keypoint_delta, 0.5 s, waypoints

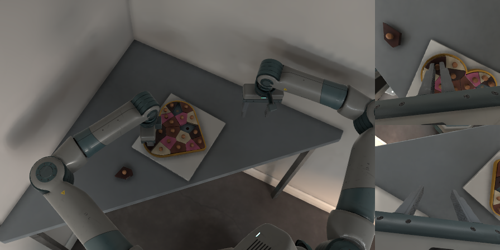R 274 1277 679, 0 100 0, -100 0 0, 74. L -103 1330 591, 0 100 0, -4 0 100, 13. Base. Camera 1374, 2 90 44, 100 -2 0

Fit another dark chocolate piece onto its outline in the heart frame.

R500500500500500500500500500 L500507500499500514500500488 B500500500
